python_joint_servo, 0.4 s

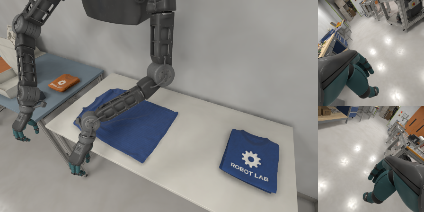R joints 39 40 -83 76 11 -35 75, 535 -240 1011, 0 1 -100, 100 2 0, 36, tips 15 21 125, 21 72 125, 4 72 125, -12 72 122. L joints 13 13 -37 73 -7 -47 45, 538 123 1018, 1 0 -100, -100 -1 -1, 36, tips 15 -21 124, 21 -72 125, 4 -72 125, -13 -72 121. Torso joints 750. Base. Camera 725 602 1745, -64 -34 -69, -46 89 0
right.servo_j([0.675, 0.703, -1.447, 1.320, 0.196, -0.614, 1.310])
right.gripper.move(0.036)
right.move_thumb(0.015, 0.021, 0.125)
right.move_index(0.021, 0.072, 0.125)
right.move_middle(0.004, 0.072, 0.125)
right.move_ring(-0.012, 0.072, 0.122)
left.servo_j([0.233, 0.223, -0.651, 1.283, -0.131, -0.823, 0.779])
left.gripper.move(0.036)
left.move_thumb(0.015, -0.021, 0.124)
left.move_index(0.021, -0.072, 0.125)
left.move_middle(0.004, -0.072, 0.125)
left.move_ring(-0.013, -0.072, 0.121)
torso.move(0.750)
base.move(0.000, 0.000, 0.000)

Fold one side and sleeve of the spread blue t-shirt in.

right.servo_j([0.672, 0.701, -1.444, 1.316, 0.195, -0.613, 1.308])
right.move_ring(-0.012, 0.072, 0.121)
left.servo_j([0.233, 0.222, -0.651, 1.280, -0.132, -0.821, 0.780])
left.gripper.move(0.035)
left.move_index(0.020, -0.073, 0.125)
left.move_middle(0.004, -0.073, 0.125)
torso.move(0.715)
